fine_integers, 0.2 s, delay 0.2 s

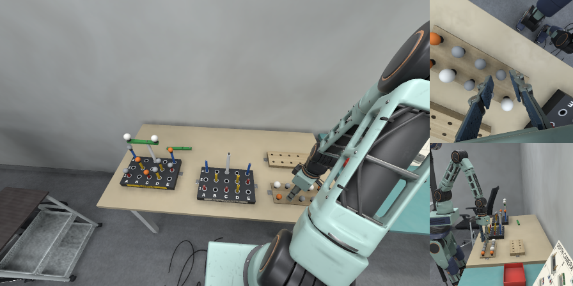R 346 -186 65, -1 0 -100, -70 71 0, 38. Base. Camera -1 140 758, 67 5 -74, 7 -100 0
34586,-18629,6502,11866,-29040,-50,3751,0,0,0

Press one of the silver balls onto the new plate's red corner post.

34674,-18678,3829,11852,-29030,-62,3753,-5,22,-1
